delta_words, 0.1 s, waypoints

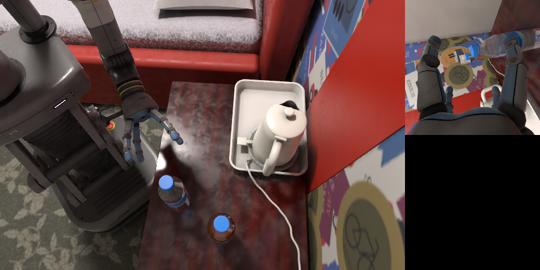R -137 561 222, 40 29 -87, 62 62 49, 126, tips 0 -73 123, 72 0 123, 0 72 123, -72 0 123. Camera 810, -5 91 41, 100 6 0

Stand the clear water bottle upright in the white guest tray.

R left 6 away 1 tipnear 11 cw 1t500500500i500500500m500500500r500500500
